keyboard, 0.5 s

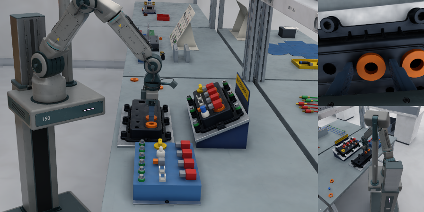R -10 705 1714, -1 100 0, 2 0 -100, 57. Base. Camera 780, 1 36 93, 100 -3 0

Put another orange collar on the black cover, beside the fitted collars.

> r20 w10 z11
